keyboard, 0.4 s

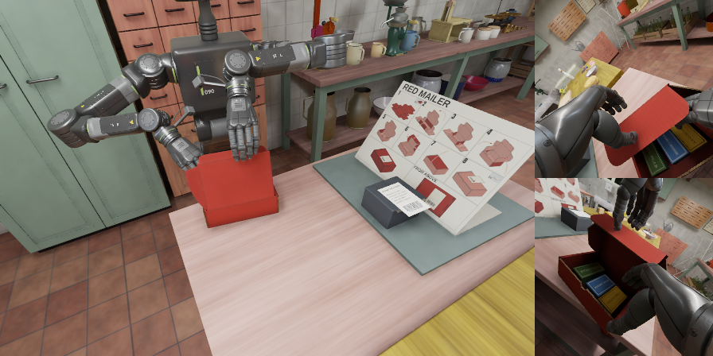R -203 505 653, 35 93 -6, 61 -27 -74, 82, tips 15 -7 123, 21 90 125, 4 91 125, -12 91 122, -28 92 108. L -92 395 610, 2 99 -16, -11 16 98, 50, tips 17 -13 125, 21 -77 125, 4 -78 125, -13 -78 122, -28 -80 109. Base. Camera 1430, -3 62 78, 100 4 0

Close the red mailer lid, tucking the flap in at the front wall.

R> a47 r6 s33 i2 e8 l11 x10 thumb -1 5 1 L> x5 thumb -1 -1 0
